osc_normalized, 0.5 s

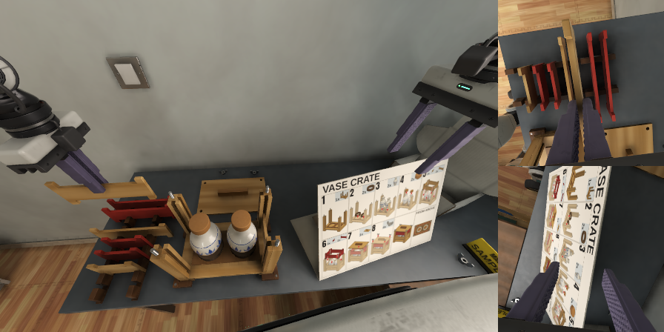R 341 -420 328, 0 0 -100, 100 6 0, 60. L 471 291 251, 0 0 -100, 99 -13 0, 7. Base. Head -12 46. Camera 149 -17 580, 68 -15 -72, -21 -98 0

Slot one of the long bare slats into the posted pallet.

[0.000, 0.000, 0.000, 0.000, 0.000, 0.000, 0.06, -0.111, -0.484, 0.441, 0.000, 0.000, 0.000, 1.00, 0.000, 0.000, 0.000, 0.000, 0.000]
